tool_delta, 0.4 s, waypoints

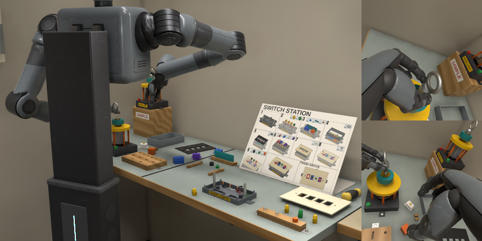R -146 327 1858, -25 97 -6, -22 0 98, 39, tips 17 9 123, 27 84 125, 6 44 75, -13 40 67. L -318 382 1931, 73 40 56, 68 -28 -68, 7, tips 17 -30 123, 25 -62 124, 6 -45 63, -14 -42 56. Base. Camera 581, 0 21 98, 100 1 0

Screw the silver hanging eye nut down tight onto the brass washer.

R500500500500500500499t500500500i500499500m500500501r500500500 L493503507505491504493t504481494i499517493m500500500r500500500 B500500500
